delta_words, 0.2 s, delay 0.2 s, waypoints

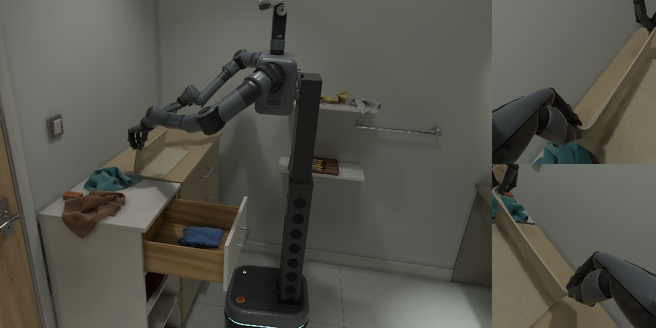R -405 640 2077, -14 99 -3, -97 -14 -20, 0, tips 17 46 123, 24 54 125, 6 48 125, -13 47 121. L -475 639 1718, -13 99 8, 84 15 -52, 0, tips 16 -36 124, 24 -51 125, 6 -50 125, -13 -47 121. Base. Camera 1735, 2 38 92, 100 -5 0

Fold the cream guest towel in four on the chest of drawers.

R right 30 down 12 near 9 tipnear 1 tipleft 3t503517492i499487495m500493496r500500500 L right 27 down 12 near 10 tipaway 2 tipleft 3 open 1t504476490i499514494m500508496r500500500 B500500500
